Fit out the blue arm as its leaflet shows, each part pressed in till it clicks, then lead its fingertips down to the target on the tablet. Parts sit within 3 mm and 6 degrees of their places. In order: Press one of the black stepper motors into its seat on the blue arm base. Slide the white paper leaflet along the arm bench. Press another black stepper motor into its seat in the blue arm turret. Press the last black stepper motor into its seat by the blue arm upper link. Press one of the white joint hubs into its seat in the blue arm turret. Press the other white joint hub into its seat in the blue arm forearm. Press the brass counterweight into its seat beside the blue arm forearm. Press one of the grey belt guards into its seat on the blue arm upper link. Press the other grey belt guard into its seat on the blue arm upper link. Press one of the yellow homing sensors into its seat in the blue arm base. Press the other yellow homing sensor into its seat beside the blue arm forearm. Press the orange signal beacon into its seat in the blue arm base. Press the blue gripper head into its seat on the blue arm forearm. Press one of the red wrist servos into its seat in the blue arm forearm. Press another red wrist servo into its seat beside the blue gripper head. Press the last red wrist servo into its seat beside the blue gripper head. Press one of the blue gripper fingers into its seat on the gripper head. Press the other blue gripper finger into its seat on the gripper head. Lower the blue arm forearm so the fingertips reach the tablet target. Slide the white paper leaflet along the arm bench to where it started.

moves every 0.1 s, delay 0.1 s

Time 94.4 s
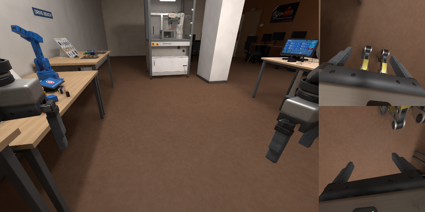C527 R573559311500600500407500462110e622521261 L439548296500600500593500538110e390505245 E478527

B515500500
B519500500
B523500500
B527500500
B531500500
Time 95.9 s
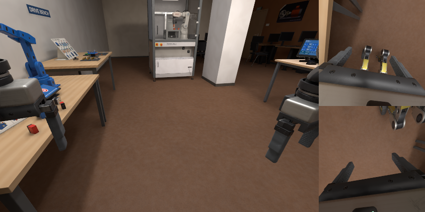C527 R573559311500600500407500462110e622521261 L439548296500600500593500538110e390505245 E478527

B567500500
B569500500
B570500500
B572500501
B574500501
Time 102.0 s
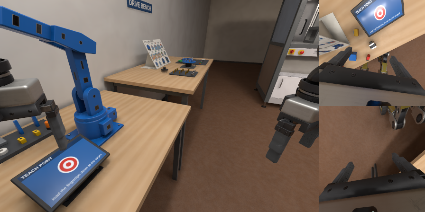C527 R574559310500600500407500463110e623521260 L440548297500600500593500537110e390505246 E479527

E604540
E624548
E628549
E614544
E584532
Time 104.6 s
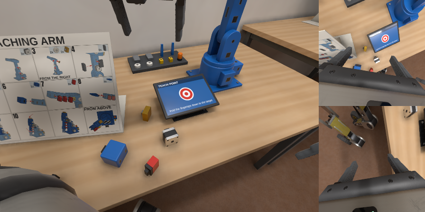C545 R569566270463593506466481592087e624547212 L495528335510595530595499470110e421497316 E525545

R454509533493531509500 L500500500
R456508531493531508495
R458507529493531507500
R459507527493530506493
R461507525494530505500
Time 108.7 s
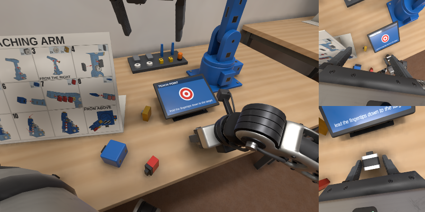C545 R532595313484587547595501531059e601566252 L495528335510595530595499470110e421497316 E525545

hold
R500500499500500500471
hold
R500500500
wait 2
R500497500
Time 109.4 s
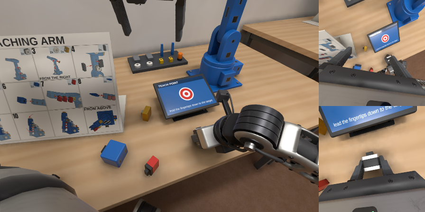C545 R532595313484587547595501531042e601567251 L495528335510595530595499470110e421497316 E525545

R500494500
R500490500
R500490500
R500492500
hold
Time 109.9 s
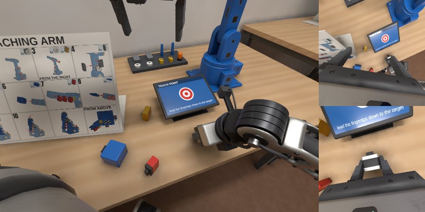C545 R532592313484587547595501531042e601565252 L495528335510595530595499470110e421497316 E525545

hold
hold
R507495504502501500500
R517490509503502500500
R532490517502503498500
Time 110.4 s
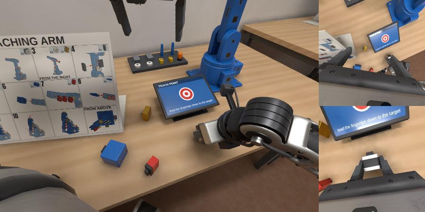C545 R534590314484586549595500530042e601565252 L495528335510595530595499470110e421497316 E525545

R545492525501503497500
R551495534
R552496541500501499500
R548497546500500500500
R543497551500498500500
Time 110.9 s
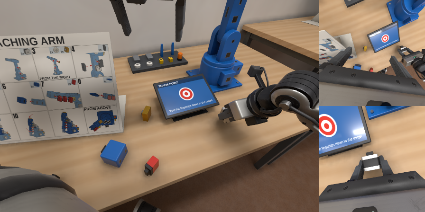C545 R558587331488586550596497527042e608559249 L495528335510595530595499470110e421497316 E525545

R537498555500497501500
R530498557500497501500
R519499553499497501500
R509499545499497500500
R502499533
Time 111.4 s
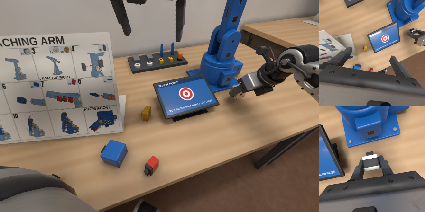C545 R574587359484587547595500532042e599552262 L495528335510595530595500470110e421497316 E525545

R498499521
R497499510500500499500
hold
hold
R499500500
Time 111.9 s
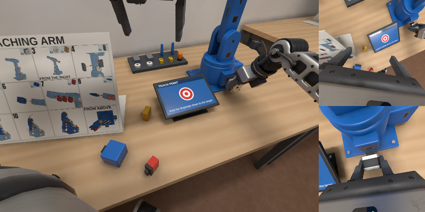C545 R573587367484587547594499533042e591548270 L495528335510595530595499470110e421497316 E525545

hold
hold
R499499503501500501500
R499498505502500502500
R499498506502500502500
R498499505
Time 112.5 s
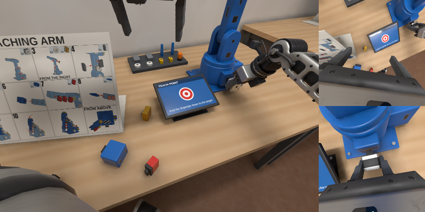C545 R573587368483586548594500533042e590548270 L495528335510595530595499470110e421497316 E525545

R497499505
R498499505
R498499506
R498500506
R500500500500500500500
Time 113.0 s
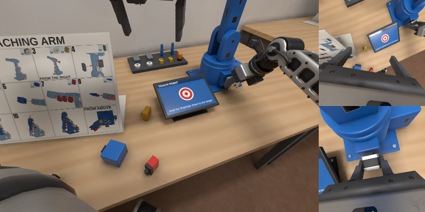C545 R572587371482586548594501533042e587547273 L495528335510595530595499470110e421497316 E525545

R500500500501500500500
hold
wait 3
R500500500
R499500502
R498500505
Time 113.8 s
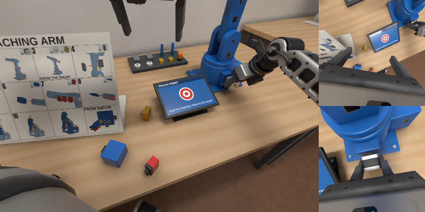C545 R572587371482586548594501533042e587547272 L495528335510595530595499470110e421497316 E525545

R497500508
R497500510
R496500511
R496500512
R498500507
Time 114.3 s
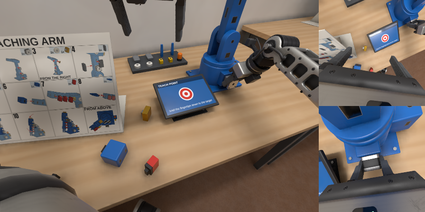C545 R571587373483587547594500534042e583544276 L495528336510595530595500470110e421497317 E525545

R500501502
R500500501
hold
hold
R500500500
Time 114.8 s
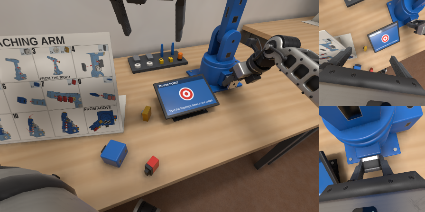C545 R572587373482586547594501534042e584545275 L495528335510595530595499470110e421497316 E525545

R500500499
hold
hold
hold
R502500495
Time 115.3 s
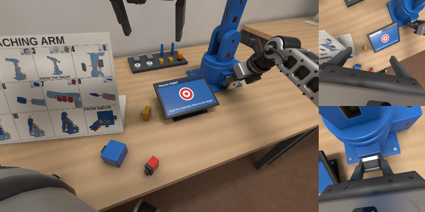C545 R572587372482586548594501533042e585545274 L495528335510595530595499470110e421497316 E525545

R504500490
R505500487
R504500488
R502499493
hold
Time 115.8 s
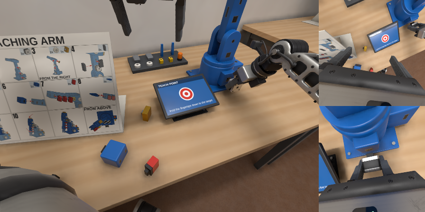C545 R573587368483586548594500533042e590548270 L495528335510595530595499470110e421497316 E525545

hold
R500499500
R500499500496499498500
R500500501492499496500
R499499502493500497500
R499500503
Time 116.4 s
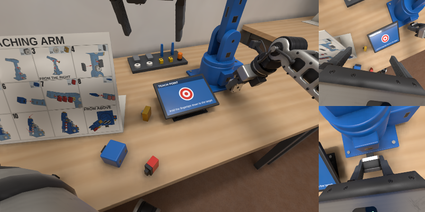C545 R573587368484589543594500534042e588545272 L495528335510595530595499470110e421497316 E525545

R499499504
R498499505
R498499505
R498499505
R498499505
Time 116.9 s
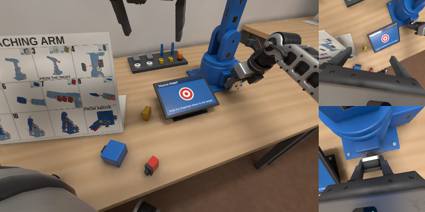C545 R573587370485590540594500534042e583543275 L495528335510595530595499470110e421497316 E525545

R498499505
R498499506
R500500500500500500500
R500500500501500500500
hold
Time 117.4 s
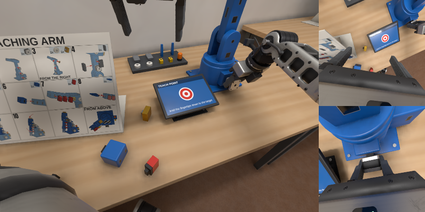C545 R572587371486591539594500534042e580541277 L495528335510595530595499470110e421497316 E525545

hold
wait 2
R498499503501500500500
R497499506
R496498510
R495498514
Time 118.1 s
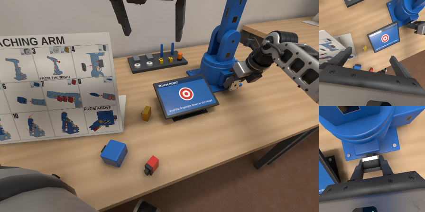C545 R572587371486591539594500534042e580541278 L495528335510595530595499470110e421497316 E525545

R494499516503500501500
R495499515
R498499510
R499499504
R499500503
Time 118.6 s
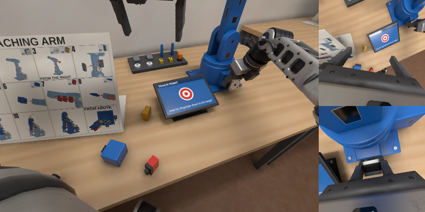C545 R572587373485592538594501534042e571537281 L495528336510595530595499470110e421497317 E525545

R499500503
hold
hold
R499500502501500500500
R500500500
hold
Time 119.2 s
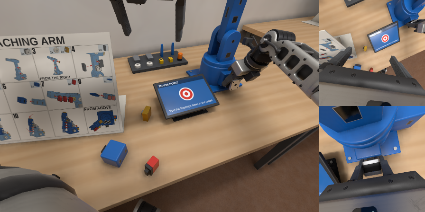C545 R572587373485591540594501534042e576540279 L495528335510595530595499470110e421497316 E525545

hold
hold
R502499495
R503499490
R505499487501500500500
